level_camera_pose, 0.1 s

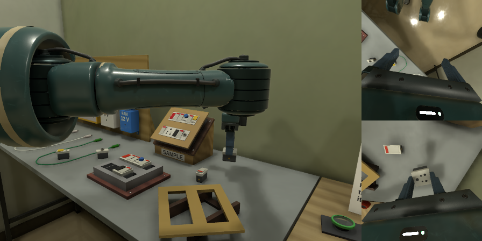R 153 248 702, 1 100 1, 27 -1 96, 41. L -587 88 616, 0 100 0, -100 0 -1, 110. Base. Camera 1116, 0 22 97, 100 0 0
R538562426501600501527499596041 L353522404500600500400500499110 B500500500

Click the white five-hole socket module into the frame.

R529559425500600500499500600031
